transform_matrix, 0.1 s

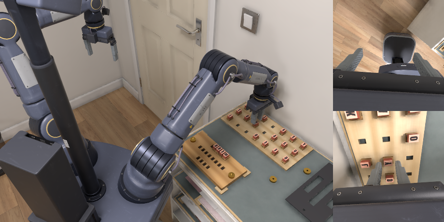R 546 -440 61, 0 0 -100, -87 50 0, 29. L 405 186 332, 0 0 -100, 0 -100 0, 110. Base. Camera -423 -508 984, 65 33 -68, 41 -91 -5
right matrix: -0.500 -0.866 0.002 0.546 -0.866 0.500 -0.002 -0.440 0.001 -0.002 -1.000 0.061; gripper: 0.029
left matrix: 1.000 0.000 -0.002 0.405 0.000 -1.000 0.000 0.186 -0.002 0.000 -1.000 0.332; gripper: 0.110
base: 0.000 0.000 0.000

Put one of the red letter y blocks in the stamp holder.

right matrix: -0.500 -0.866 0.001 0.546 -0.866 0.500 -0.002 -0.441 0.001 -0.002 -1.000 0.054
left matrix: 1.000 0.000 -0.001 0.405 0.000 -1.000 0.001 0.186 -0.001 -0.001 -1.000 0.332
